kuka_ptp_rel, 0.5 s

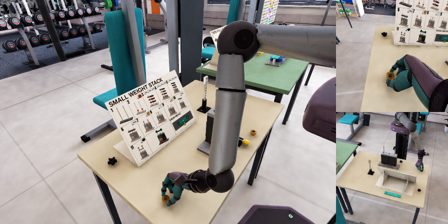R joints -45 86 25 88 46 -56 14, 365 462 25, 12 49 -87, 97 -25 0, 11, tips 15 29 124, 16 66 125, 7 44 71, -10 40 63, -21 39 57. Torso joints 832. Base. Camera 46 680 640, 66 -51 -56, -64 -77 -5

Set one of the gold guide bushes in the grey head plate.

PTP_REL {A1 0.53, A2 -2.64, A3 0.51, A4 2.28, A5 1.02, A6 -0.11, A7 -0.67}
GRIP(0.0)
SET_index({index_x -0.6, index_y -1.6, index_z -0.1})
SET_middle({middle_x 0.1, middle_y 0.1, middle_z -4.0})
SET_ring({ring_x 0.1, ring_y -0.1, ring_z -3.6})
SET_little({little_x -0.5, little_y 0.6, little_z -3.1})
